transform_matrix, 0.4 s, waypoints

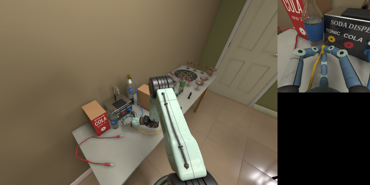R 532 -78 63, 76 56 -33, 38 -79 -48, 10, tips 0 -15 145, 8 3 146, -13 9 146. Base. Head -38 38. Camera 38 157 771, 62 -49 -62, -62 -79 0
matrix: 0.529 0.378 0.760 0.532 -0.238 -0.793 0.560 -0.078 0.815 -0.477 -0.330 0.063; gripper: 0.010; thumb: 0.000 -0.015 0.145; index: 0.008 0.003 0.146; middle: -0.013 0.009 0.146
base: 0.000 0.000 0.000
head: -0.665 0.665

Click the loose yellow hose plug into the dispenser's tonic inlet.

matrix: 0.518 0.345 0.782 0.540 -0.260 -0.808 0.528 -0.078 0.815 -0.477 -0.329 0.059; gripper: 0.000; thumb: -0.001 -0.010 0.142; index: 0.005 0.002 0.145; middle: -0.008 0.002 0.142
